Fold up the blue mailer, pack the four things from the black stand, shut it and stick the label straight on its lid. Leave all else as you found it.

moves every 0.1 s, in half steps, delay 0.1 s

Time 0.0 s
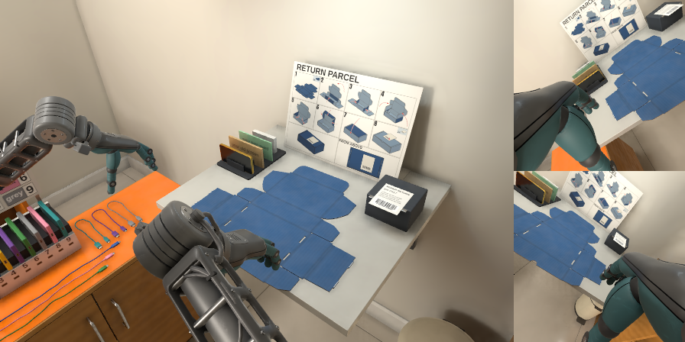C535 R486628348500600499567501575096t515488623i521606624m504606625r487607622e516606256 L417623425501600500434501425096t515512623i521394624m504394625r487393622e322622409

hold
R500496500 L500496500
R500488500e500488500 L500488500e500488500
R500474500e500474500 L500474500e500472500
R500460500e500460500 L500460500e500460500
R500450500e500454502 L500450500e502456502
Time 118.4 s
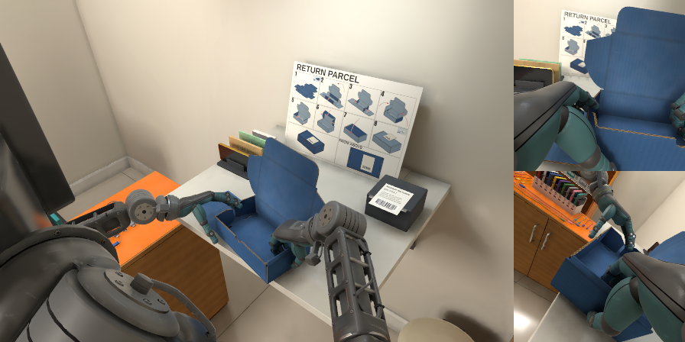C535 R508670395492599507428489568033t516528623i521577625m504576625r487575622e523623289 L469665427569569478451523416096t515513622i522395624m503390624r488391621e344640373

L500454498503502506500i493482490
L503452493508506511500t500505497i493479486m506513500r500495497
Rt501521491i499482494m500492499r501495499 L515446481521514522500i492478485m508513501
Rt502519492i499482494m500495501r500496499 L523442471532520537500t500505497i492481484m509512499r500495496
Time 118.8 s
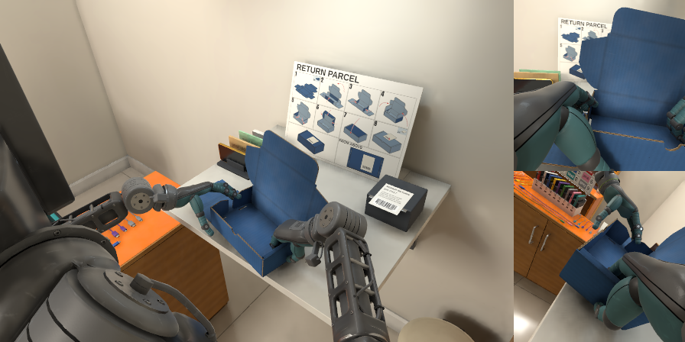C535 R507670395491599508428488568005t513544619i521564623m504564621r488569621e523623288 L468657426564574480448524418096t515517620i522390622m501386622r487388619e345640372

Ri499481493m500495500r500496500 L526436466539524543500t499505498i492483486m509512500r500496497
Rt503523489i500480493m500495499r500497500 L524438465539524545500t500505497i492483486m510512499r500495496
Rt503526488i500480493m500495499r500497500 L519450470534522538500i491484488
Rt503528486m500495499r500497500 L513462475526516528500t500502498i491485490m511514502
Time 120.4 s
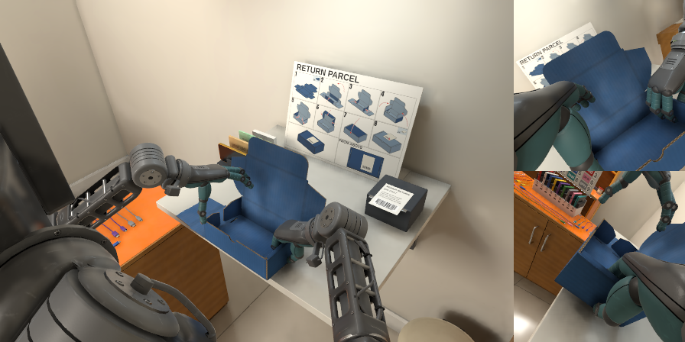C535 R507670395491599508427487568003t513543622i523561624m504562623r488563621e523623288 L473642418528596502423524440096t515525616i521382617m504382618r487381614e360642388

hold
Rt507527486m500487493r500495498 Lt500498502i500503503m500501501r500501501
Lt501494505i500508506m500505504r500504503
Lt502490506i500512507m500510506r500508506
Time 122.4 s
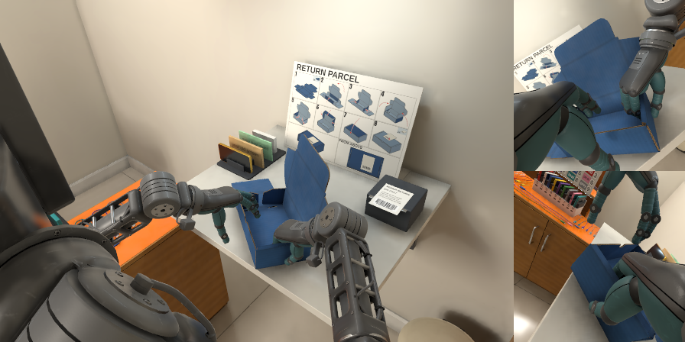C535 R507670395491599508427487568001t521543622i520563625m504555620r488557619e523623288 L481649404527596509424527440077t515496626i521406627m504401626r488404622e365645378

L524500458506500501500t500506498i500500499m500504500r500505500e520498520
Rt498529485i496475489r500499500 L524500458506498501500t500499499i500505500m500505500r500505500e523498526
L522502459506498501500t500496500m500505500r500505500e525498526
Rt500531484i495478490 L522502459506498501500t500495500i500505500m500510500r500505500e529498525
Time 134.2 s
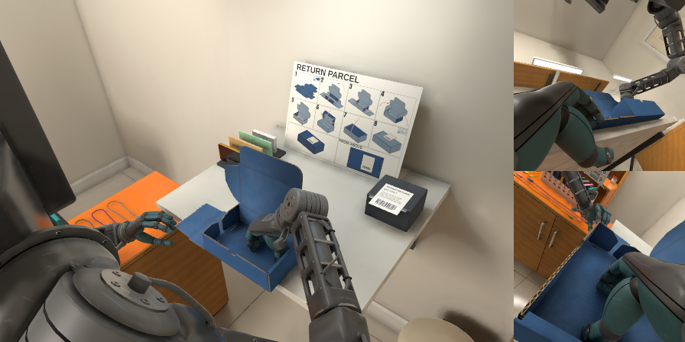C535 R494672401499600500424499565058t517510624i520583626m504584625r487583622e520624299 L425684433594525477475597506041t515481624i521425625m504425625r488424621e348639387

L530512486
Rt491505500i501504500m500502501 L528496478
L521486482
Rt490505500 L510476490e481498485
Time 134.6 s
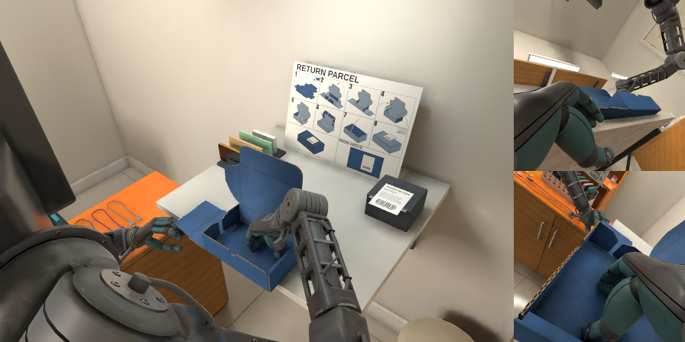C535 R494672401500600500424500565058t517510624i520583625m504584625r487583622e520624299 L432686430594526477475597507041t515481624i521425625m504425625r488424621e353641387

L504466497500502500500
L498456500
Rt489506499 L500448498500502500500
L503442495501502506500
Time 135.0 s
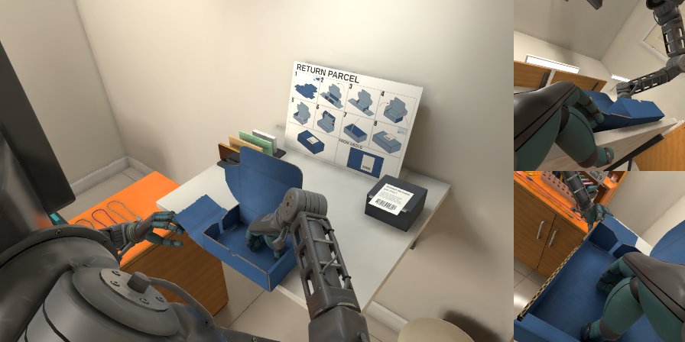C535 R494672401500600500424500565058t517510625i521583625m504584625r487583622e520624299 L433679430594526476475597507041t515481624i521425625m504426625r488424621e349640384

Rt488506499m499502502 L507438493503504514500
Ri501504500m499501502 L507440493506508519500e445476501
L507444493511516522500m499498500
L510456498516530517500m499498501
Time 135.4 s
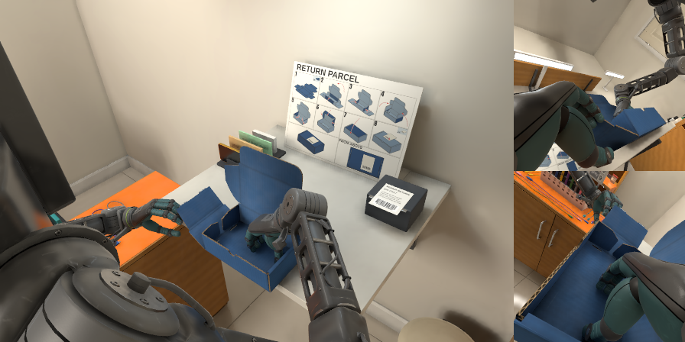C535 R494672401500600500424500565058t515510624i521584625m504583625r487583622e520624299 L435667428589536473466593511041t515481624i521425625m504427625r488424621e340637381

L513468504520546510500m500497501
Rt491507499i500502501 L514474509521556504500
L513476512521560504500
Ri500501500 L510478510520556506500
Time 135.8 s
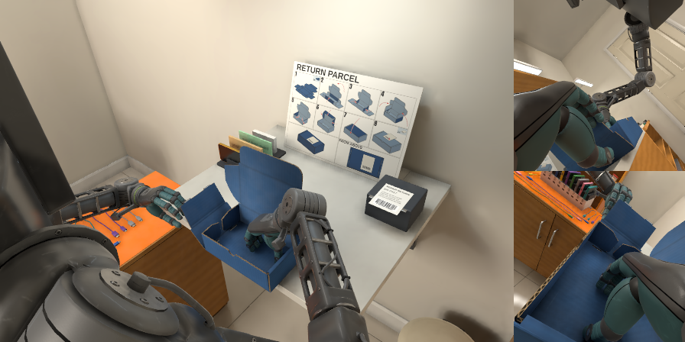C535 R494672401500600500424500565059t514510624i521585626m504582625r487583622e520624299 L437661428574547452467588535041t515481624i521425625m504425626r488424621e340633395

Rt492507499 L510480510518550507500
Ri500500499m499503501 L518488519509530504500e550484557
Rt493507499 L527496533501508504500
Ri500499500 L534502546494484509500m500499500
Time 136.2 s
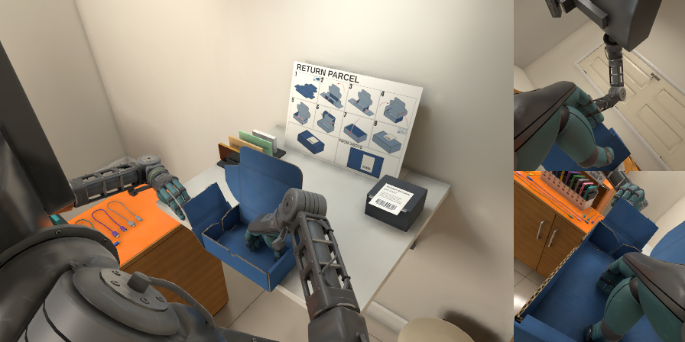C535 R494672401500600500424500565059t513510624i521585625m504582625r487583622e520624299 L440658431557555438476582551041t515481624i521425625m504425626r488424621e352630411

L538502550487468515500
Rt494507499 L538500537484468513500
Ri499498501m499504502 L532496520488476511500
Ri499497501 L529488500493486505500
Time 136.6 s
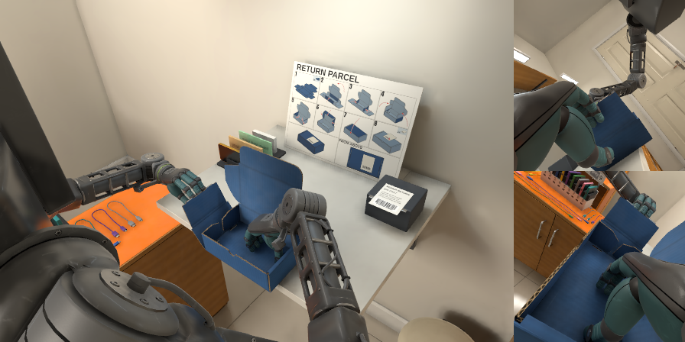C535 R494672401500600500424500565059t513510624i521585625m504582625r487583622e520624299 L448658439563554444462584538041t515481624i521425625m504425626r488424621e356630413

Rt495508500 L524480485
Rm500504502 L524478477m500500499
Ri500496500 L528478474
Rt496508500 L531482471
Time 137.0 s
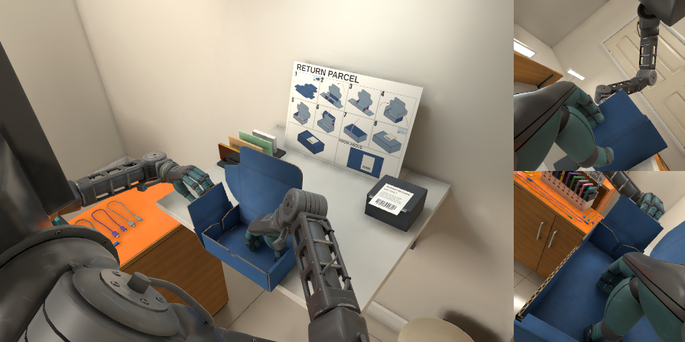C535 R494672401500600501424500565059t513510624i521585626m504582625r487583622e520624299 L454654437564554446458584535041t515481624i521425625m504426625r488424621e356631411

L534486467
Ri499495500m500505502 L538492464e509506494
L540500464502500502500
Rt496509500 L538510466508500509500
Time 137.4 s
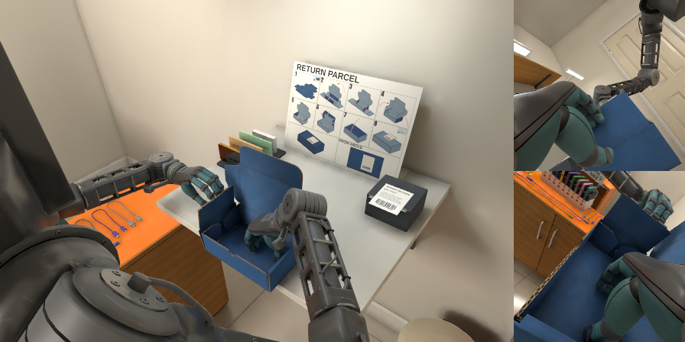C535 R494672401500600501424500565059t514510624i522585626m504582625r487583622e520624299 L461652430564554446458584535041t515481624i521426625m504425625r488424621e357632409

L535518469518500521500
Rt497509500i499494500 L528518474529500535500
Rm499506502 L520516480539500545500
L513516485543500551500m500500501
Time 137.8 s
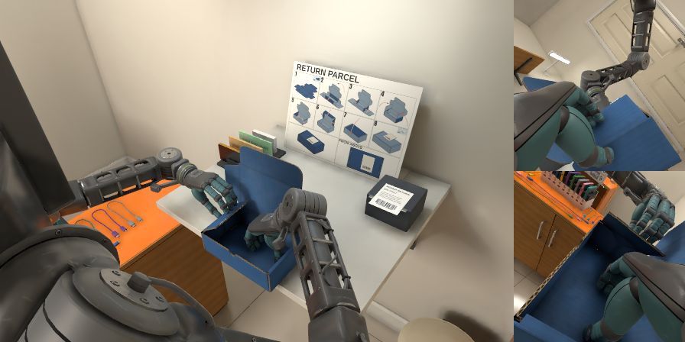C535 R494672401500600500424500565058t514510624i521584626m504582625r487583622e520624299 L468655425553572455445569547041t515481624i521425625m504425624r488424621e358631411

Rm499506501 L511522486545500552500
Ri499494499 L510534488540500547500
Rt497510499m499507501 L508544490534500538500
Ri499493499 L503548493527500531500m500500501
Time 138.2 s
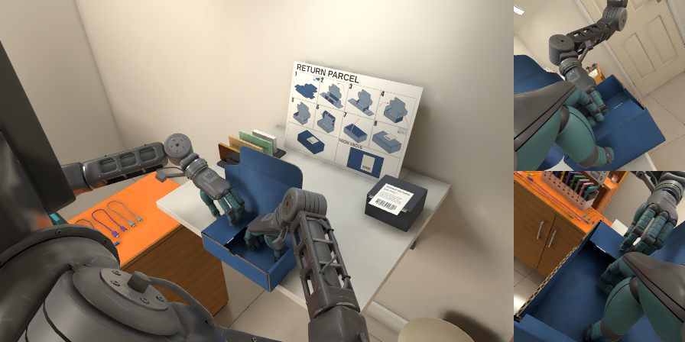C535 R494672401501600500424500565058t514510624i521583625m504582625r487583622e520624299 L470661423524595480428531562041t515481624i521425625m504425625r488424621e358624420

Rt498509499i499495500 L499542496521500526500
L498530498516500517500
Rt498509500 Lm500501500
Ri500495501m498506502 Li500501500m500502500
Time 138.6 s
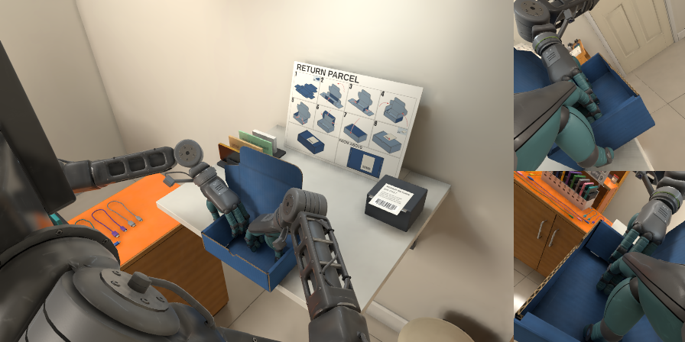C535 R494672401500600500424500564057t514511624i520582625m504583625r487583622e520624299 L470668423509599493424511564042t515481624i521425625m504424626r488424621e363623423

hold
Rm498505502
Rt498509500i500496500m499505502 Lt500498500m500502499r500502500
L496504501501500504500t500496500i500502500m500503499r500507500
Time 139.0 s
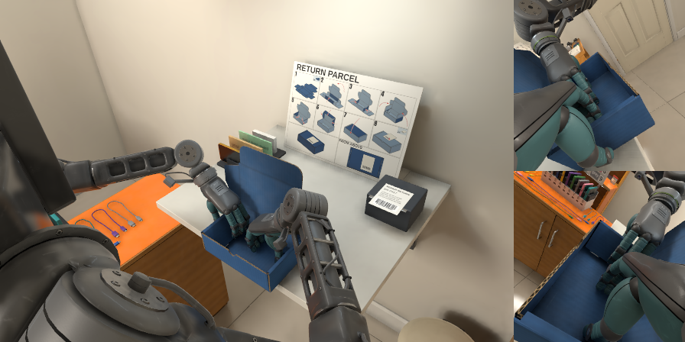C535 R494672401500600501424500564057t514511624i521582626m504584625r487583622e520624299 L470668423509599493424511564041t515481624i521425625m504425626r488424621e363623423

Rt499508500m499504502 L496504501504498507500t501493500i500504500
Ri500497500 L494504501505500507500t500494499m500504499
L492504502507502507500t500494499i500504499m500504499r500501500
L493502504505504505500t500494499i500505499m500504499r500502500
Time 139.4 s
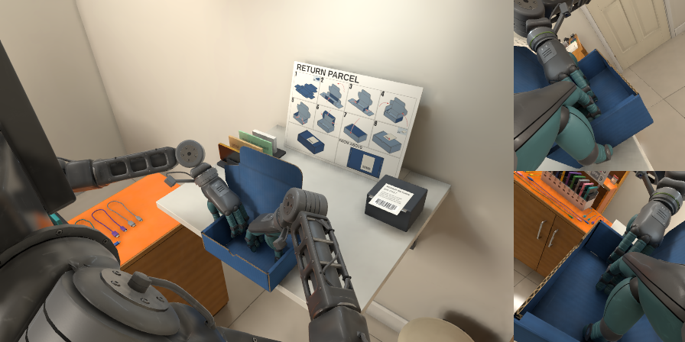C535 R494672401500600501423500564057t515511624i521582625m504584625r487583622e520624299 L470669424505600496424506565033t515476624i521428625m504428625r488430622e364622424

Ri500498500m499504502 L493502504t501494499i500505499m500504499
L491500506498504498500t501494499i500506499m500504499
Rt499508500 L489500506495504495500t500493499i500507499m500505500r500502499
Rm499503502 L489500506493506493500t500493499i500507499
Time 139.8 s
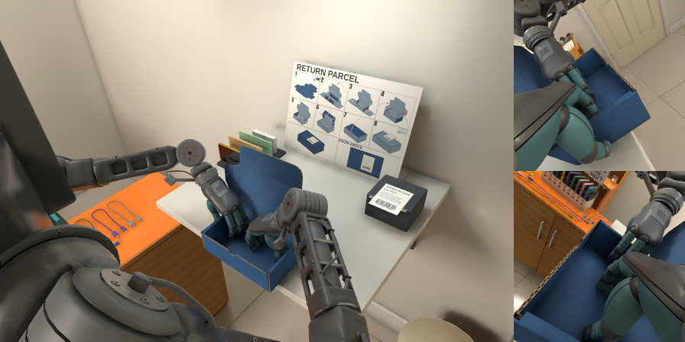C535 R494672401500600501423500564057t515511624i521582625m504584625r487583622e520624299 L469669425504600496426505567025t516471623i521431625m504431624r488431622e364622424

L489500506492506491500t500493498i500508498m500505499r500502500
Ri500499500 L489500506493506493500t500492498i500510498m500507498r500501500
Rt500508500 Lt500492498i500511498m500507498
Lt500492498i500512497m500508498r500502499
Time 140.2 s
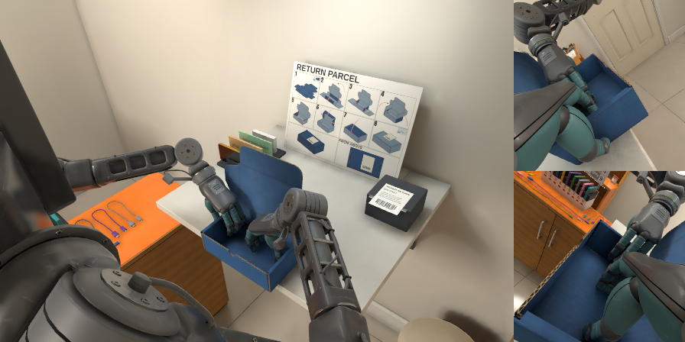C535 R494672401500600501423500564057t515511624i521582625m504584625r487583622e520624299 L468669425509599491429513569021t516467623i521431625m504432625r488433621e363622424

Rm499502501 Lt500490498i499513497m501508498r500502500
Lt500489496i499514496m501509497
Rm499501501 Lt500487496
Lt500486495i500515496m500509497r500502499
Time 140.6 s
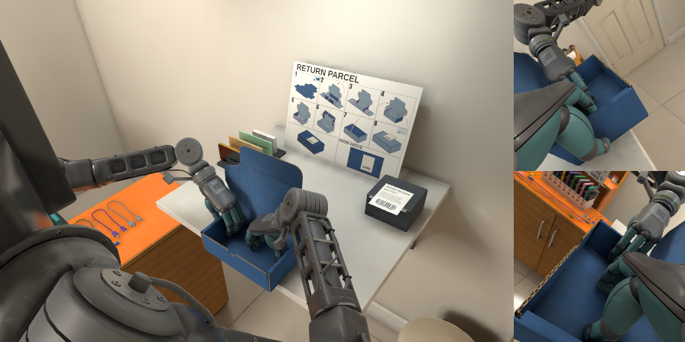C535 R494672401501600501423500564057t515511624i521583625m504585625r487583622e520624300 L468669425509599491429513569020t516467623i520432625m504433625r488434621e363622424

Lr500503499
Rt500507500i499499500 Lt501485495m500510497
Rm499500501 Lt501484494i500516495
Lt501483494
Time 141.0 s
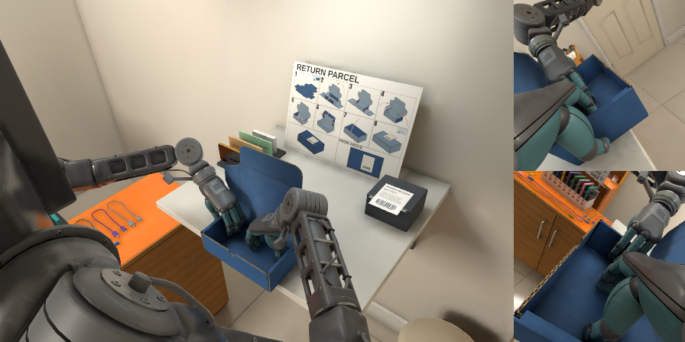C535 R494672401501600500423500564057t515511624i521582625m504584625r487583622e520624300 L468669425509599491429513569019t516467623i521433625m504434625r488435621e363622424

Lt501481493i500517494m501510496
Rm499499502 Lt501479492i499518494m501511496r500502500
Rt500507501
Ri500500501 Lt501479492i499516495m500509497r500502500
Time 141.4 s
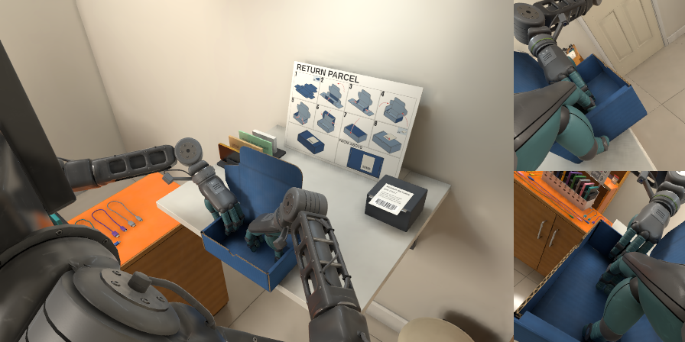C535 R494672402501600500423500564057t515511624i521582625m504584625r487583622e520624300 L468669425509599491429513569011t515464622i521438624m504438624r488437621e363622424

Rt500507500 Lt502478491i500515495m500508497r500502500
Lt502478491i500513496r500503499
R500534488i500502500 Lt503477490i499515495m500507498
R497510486i500503500 Lt503475489i499516494m500507498r500502500
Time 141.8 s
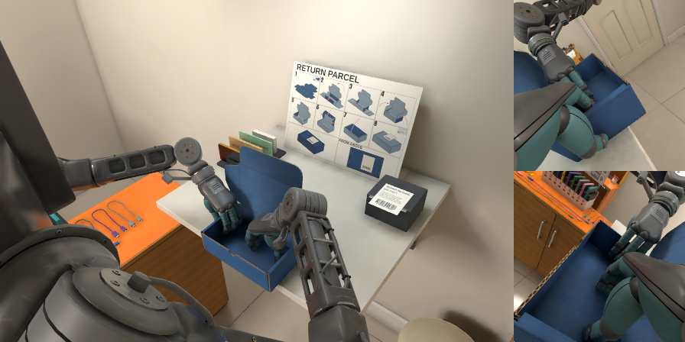C535 R494672402500600501423500564057t515510625i521581626m504583626r487583622e520624300 L467669426509599491429512569004t515461622i521442624m504442623r488440620e363622424

R495478485t500508500m499500501 Lt503474487i499517493m500509497
R493442485t500503500 Lt503472486i499519492m501510496r500502500
R494412491t500496500i500500499m501499499 Lt503471485i499520491m501511495r500503499
R494412491502504500500t500494500i500499500
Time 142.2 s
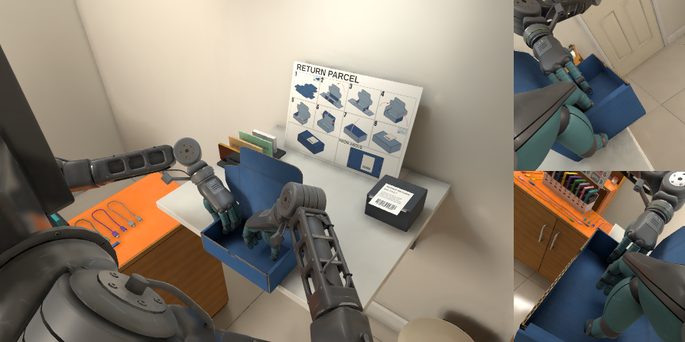C535 R493665399500600499424501564052t515517625i521584626m503583627r487583622e522623298 L467669425509599491429513569003t515461622i520442624m504443624r488442620e363622424

R489422488502512502500t500496500m501499499r500499500 Lt504469484i497521491m500512495
R478448482509532506500t500498500i500499500 Lt503466482i491517492r501504499
R469470478516554509500t500501500r500498500 Lt504464481m500512494
R462484473520570510500t500501500i500498500m500499500r500499500 Lt506464480i493518491m501513493r501505498
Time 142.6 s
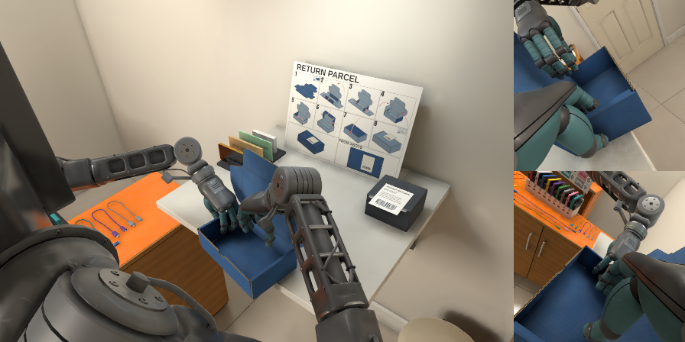C535 R490651397499600504434496575055t515512625i521582625m504582626r487583622e525621295 L467669426509599491429512569003t514462623i524444624m503443625r488441621e363622424

R458488474521574512500i500499500r500498500
R455490480521574512500t500505500i500497500m500498500r500499500
R449494490520572510500t500500499i501500500m500499500r500498500e401566454
R439502512517570505500t500505500i500497500m500498500e375576494 Lt506466481i499522489r500502500
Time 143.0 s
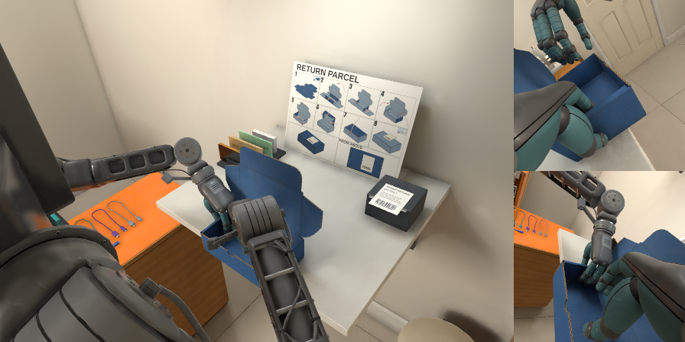C535 R481648393497598520480480596051t515515625i521580625m504581626r487581622e516629279 L467669425509599491429513569003t514461623i521443625m503443624r488443620e363622424

R427510535512568500500t499500500i500499500e366568535
R417514553510570498500t500503500i500498500r500499500e377552571
R408516561509572496500t500499500m500499500e371538591
R410516561509570496500m500499500r500499500e362524595 Lm501513493r500503499
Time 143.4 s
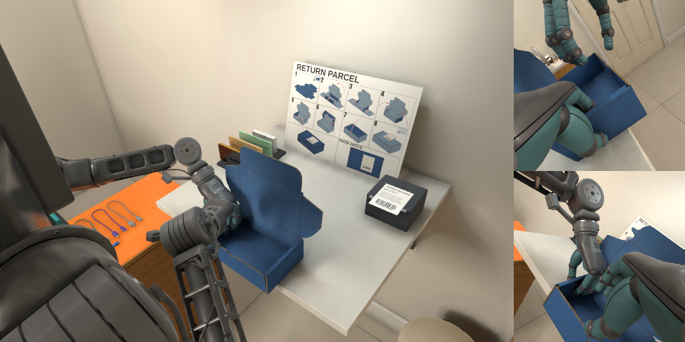C535 R467649400508596528528471592047t515517624i521579625m504579626r487580622e491642283 L467669425509599491429513569003t515461623i522443625m503443624r488443621e363622424

R415516555507562496500t500499500r500499500e373506590
R442520546506546497500e430492577
R479528537503524495500e493490556
R507528523500508498500e523492532
